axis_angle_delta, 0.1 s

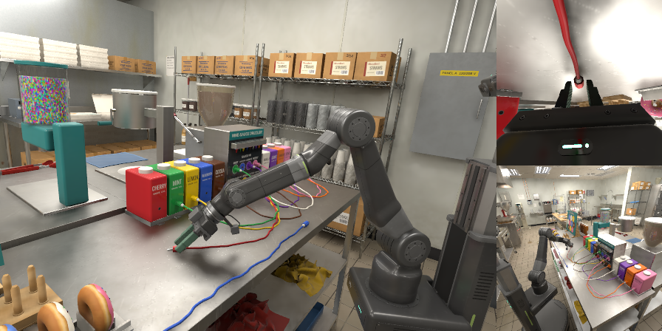R 746 143 22, 66 26 -71, -37 93 -1, 27. Base. Camera 508 891 471, 7 -97 -25, -99 -9 7

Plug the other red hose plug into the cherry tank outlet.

position: 0.0 0.0 -0.5
base: 0.0 0.0 0.0
